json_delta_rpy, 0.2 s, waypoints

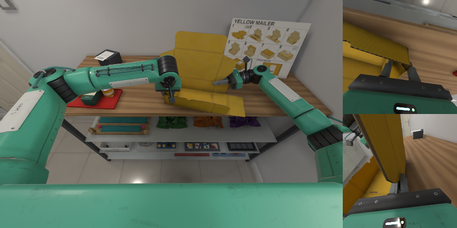R 673 -243 933, 8 96 -28, 100 -9 -2, 5. L 602 13 920, 40 2 -92, -1 100 2, 40. Base. Head 0 52. Camera 127 -2 1357, 61 0 -79, -1 -100 0

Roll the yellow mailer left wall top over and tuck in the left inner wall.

{"right": {"position": {"x": -2.9, "y": 10.2, "z": -4.3}, "rotation": {"roll": 0.0, "pitch": 0.6, "yaw": 2.0}, "grip": 0.00}, "left": {"position": {"x": 10.9, "y": -4.3, "z": -15.8}, "rotation": {"roll": -0.8, "pitch": -10.5, "yaw": -2.9}, "grip": 0.25}, "base": {"forward": 0.1, "left": 0.0, "turn_left": 0.0}, "head": {"pan": -0.9, "tilt": -0.2}}
